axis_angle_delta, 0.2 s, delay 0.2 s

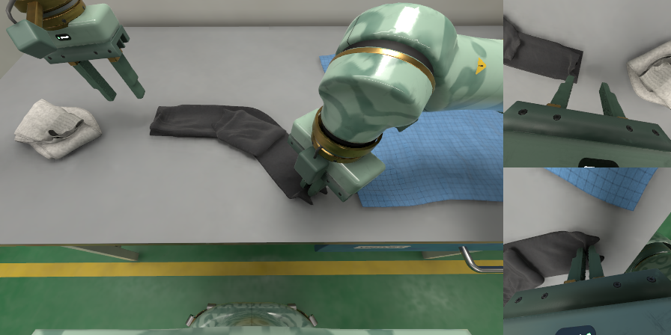R 402 -100 158, -1 1 -100, -83 -55 0, 8. L 559 231 221, 0 -11 -99, 1 99 -11, 47. Base. Head 0 60. Camera 255 0 473, 50 0 -87, 0 -100 0

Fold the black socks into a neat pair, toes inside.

right position: 0.4 0.2 -0.1; rotation: 0.04 0.96 0.29 0.2; gripper: 0.3
left position: 0.0 0.0 0.0
base: 0.0 0.0 0.0
head: 0.0 -0.1
